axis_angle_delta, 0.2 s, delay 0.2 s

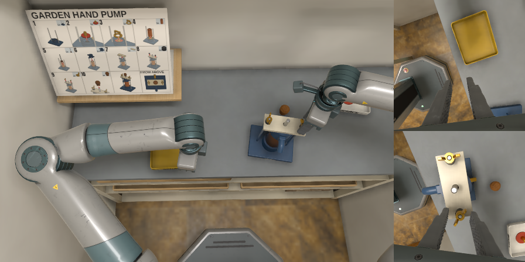R 552 -184 1038, 0 0 -100, 87 -49 0, 44. L 451 179 1009, 0 0 -100, 98 -18 0, 31. Base. Camera 208 165 1916, 35 -1 -94, -3 -100 0

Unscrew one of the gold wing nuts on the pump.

right position: 0.2 -3.2 1.0; rotation: 0.00 0.02 -1.00 4.4
left position: 0.0 0.0 0.0
base: 0.0 0.0 0.0
